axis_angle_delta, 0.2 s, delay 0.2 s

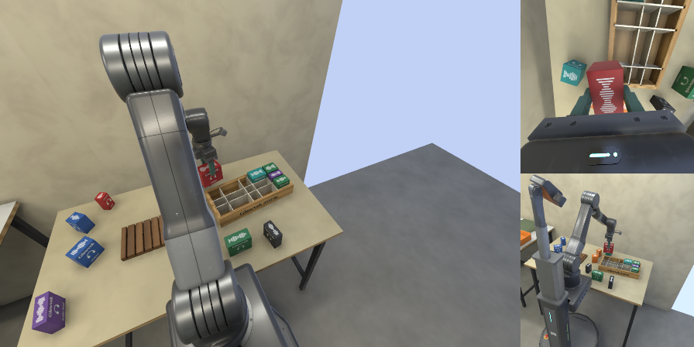R 570 -123 183, 0 1 -100, -97 -24 0, 54. Base. Camera -94 -37 769, 64 -32 -70, -44 -90 0

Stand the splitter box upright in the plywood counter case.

position: -3.2 -7.4 -1.8; rotation: -0.03 0.02 -1.00 9.2; gripper: 5.2
base: 0.0 0.0 0.0
